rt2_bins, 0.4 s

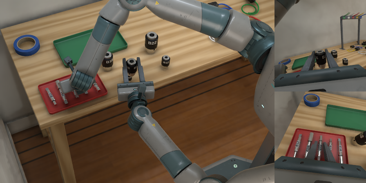R 623 -594 21, 0 -60 -80, -100 0 0, 27. L 410 -483 175, -34 -94 2, -94 34 0, 42. Camera 870 407 1242, -30 -55 -78, -89 45 3

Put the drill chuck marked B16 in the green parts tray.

0 128 128 136 128 128 129 201 128 128 128 128 128 128 191
